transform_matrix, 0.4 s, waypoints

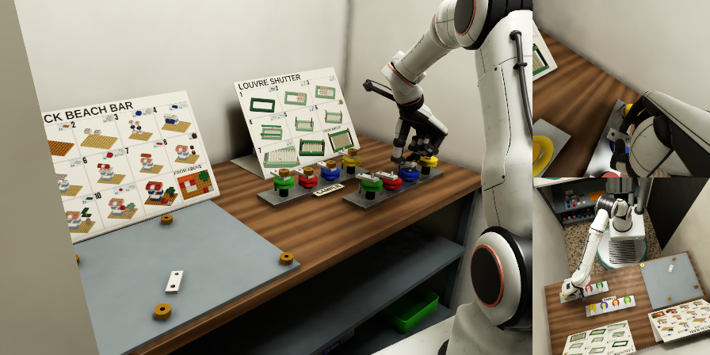R 631 -367 879, 2 13 -99, 12 -98 -13, 6, tips 24 46 155, 25 83 157, 9 64 90, -14 61 80, -31 59 72. Base. Camera -155 471 1330, 81 -41 -41, -45 -89 -1
matrix: 0.992 0.121 0.024 0.631 0.117 -0.985 0.129 -0.367 0.039 -0.125 -0.991 0.879; gripper: 0.006; thumb: 0.024 0.046 0.155; index: 0.025 0.083 0.157; middle: 0.009 0.064 0.090; ring: -0.014 0.061 0.080; little: -0.031 0.059 0.072
base: 0.000 0.000 0.000

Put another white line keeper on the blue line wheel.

matrix: 0.992 0.121 0.025 0.631 0.117 -0.985 0.129 -0.367 0.040 -0.125 -0.991 0.869; gripper: 0.000; thumb: 0.024 0.053 0.153; index: 0.026 0.077 0.154; ring: -0.014 0.061 0.079; little: -0.030 0.059 0.073
